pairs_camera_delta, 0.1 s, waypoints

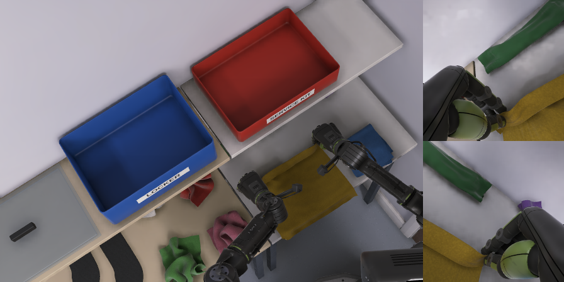R 359 2 2019, -4 16 99, -54 -83 12, 0, tips 13 43 124, 22 52 126, 4 47 125, -13 47 121, -28 49 109. L 137 146 1984, -4 17 98, 55 83 -12, 0, tips 16 -39 126, 24 -52 126, 5 -53 127, -13 -47 122, -28 -49 110. Base. Camera 1932, -10 -37 -92

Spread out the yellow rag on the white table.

R: position x=-1 y=-1 z=+1 rotation rx=+0.4 ry=-0.2 rz=+0.0 thumb thumb_x=+5 thumb_y=+29 thumb_z=-14 index index_x=-4 index_y=-20 index_z=-9 middle middle_x=+1 middle_y=-7 middle_z=-4 ring ring_x=+0 ring_y=+0 ring_z=+0 little little_x=+0 little_y=+1 little_z=+0 | L: position x=+0 y=+0 z=+1 rotation rx=+0.3 ry=-0.4 rz=-0.3 thumb thumb_x=+3 thumb_y=-33 thumb_z=-16 index index_x=-5 index_y=+17 index_z=-8 middle middle_x=+0 middle_y=+12 middle_z=-6 ring ring_x=+0 ring_y=+0 ring_z=+0 little little_x=+0 little_y=-1 little_z=+0 | base forward=-1 left=+0 turn_left=+0.0
